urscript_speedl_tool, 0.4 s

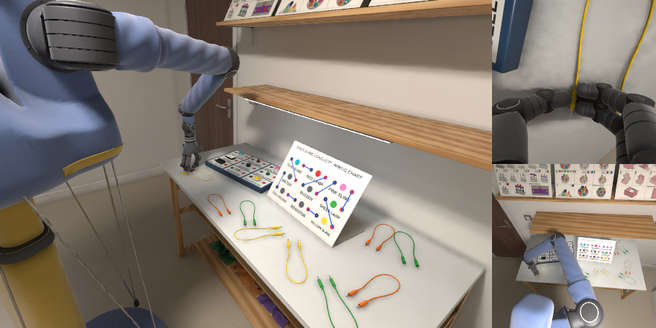R -308 689 1388, 0 100 0, -44 0 -90, 4, tips 0 -15 158, 15 12 160, -15 12 160. Base. Camera 691, 1 42 91, 100 -1 0

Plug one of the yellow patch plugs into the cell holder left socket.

speedl(in_tool([0.001, 0.001, -0.016, 0.00, 0.00, -0.02]), a=5)
rq_move(255)
set_thumb([0.000, 0.000, 0.000])
set_index([0.000, 0.000, 0.000])
set_middle([0.000, 0.000, 0.000])
set_base([0.000, 0.000, 0.000])
